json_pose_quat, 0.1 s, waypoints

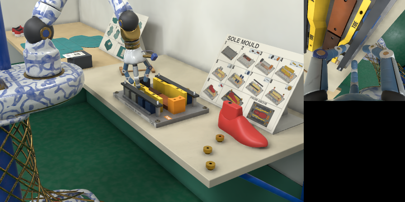R 375 -205 943, 14 2 -99, -99 2 -14, 46, tips 0 -31 147, 26 16 146, -27 15 146. Base. Camera -334 -1478 1487, 48 78 -40, 85 -52 -1
{"arm": {"position": [0.375, -0.205, 0.943], "rotation": [0.058, -0.700, 0.711, -0.044], "gripper": 0.046, "thumb": [0.000, -0.031, 0.147], "index": [0.026, 0.016, 0.146], "middle": [-0.027, 0.015, 0.146]}, "base": [0.000, 0.000, 0.000]}

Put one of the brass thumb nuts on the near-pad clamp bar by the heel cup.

{"arm": {"position": [0.375, -0.206, 0.943], "gripper": 0.045, "index": [0.026, 0.015, 0.146], "middle": [-0.026, 0.016, 0.146]}, "base": [-0.001, -0.029, 0.000]}
